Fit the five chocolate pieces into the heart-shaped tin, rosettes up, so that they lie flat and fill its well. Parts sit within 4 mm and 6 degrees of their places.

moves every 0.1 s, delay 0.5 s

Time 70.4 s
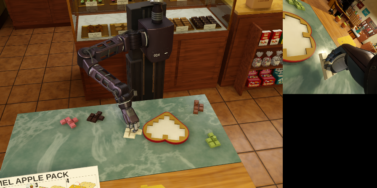C540 R492737468499600498563499423009t513528605i519548605m505552606r492535547l482535543e430675529

R541500510500468500500
R541499510500468499500
R541499510499468499500
R540500509499468499500e543508483
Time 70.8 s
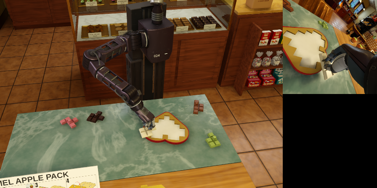C540 R509737471500600497592499460009t513528605i520548605m505552606r492535547l482535543e441675521

R537501509499470499500
R530506507499477500500
R521513506500484500500
R510515503500492500500
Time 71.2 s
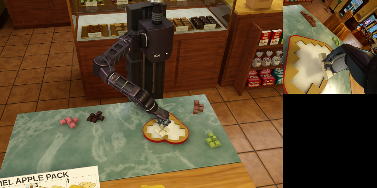C540 R527737475502600498600498507009t513528605i520547605m505552606r491536547l482535543e456680512

R503514501499497500500
R500508501t499511497i499498499
Rt499509498i499499500m500492497
hold
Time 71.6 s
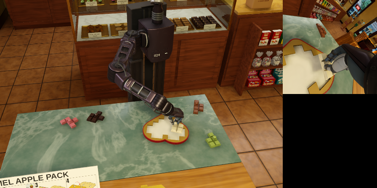C540 R541739478504600498589497545009t513528605i520547605m505552606r491536547l482535543e472684508

hold
hold
R499500503498498500500
R498501505497496501500
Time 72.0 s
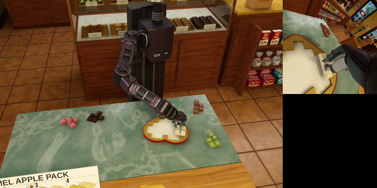C540 R543744478504600498587497549009t513528605i520547605m505552606r491536547l482535543e474687508

R498502504497496501500
R499502503
R500503502
R500504501
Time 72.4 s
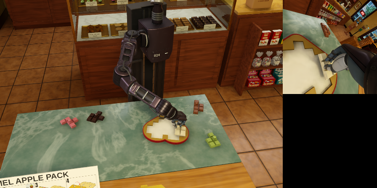C540 R543744478504600498587498549010t512527605i520548605m506552606r491536547l482535543e474686508

R501504501
R502503502
R502502502
hold
